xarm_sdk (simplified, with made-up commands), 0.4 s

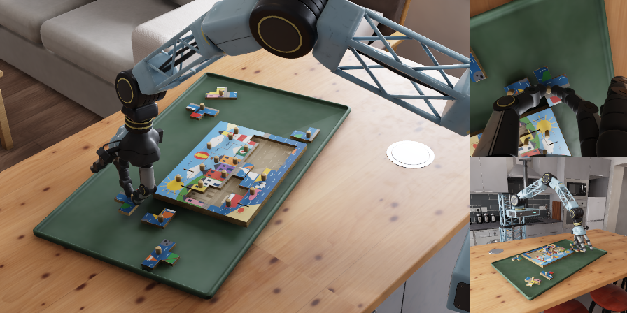R 921 7 57, 12 10 -99, 90 -42 7, 8, tips 0 -17 176, 30 117 164, 0 15 178, -30 116 163. Base. Camera 73 1161 1160, 37 -73 -58, -90 -44 -3
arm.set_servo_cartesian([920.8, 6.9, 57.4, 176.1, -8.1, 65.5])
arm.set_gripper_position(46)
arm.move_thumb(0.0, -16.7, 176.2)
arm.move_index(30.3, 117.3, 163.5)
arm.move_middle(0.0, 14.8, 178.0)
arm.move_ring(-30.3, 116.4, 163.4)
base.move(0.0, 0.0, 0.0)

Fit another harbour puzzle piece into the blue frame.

arm.set_servo_cartesian([895.4, -46.8, 77.2, 176.4, -8.2, 78.3])
arm.set_gripper_position(0)
arm.move_thumb(0.0, -14.0, 175.4)
arm.move_index(30.3, 119.1, 161.8)
arm.move_middle(0.0, 10.3, 176.5)
arm.move_ring(-30.3, 116.3, 163.5)
base.move(-0.1, 0.0, 0.0)
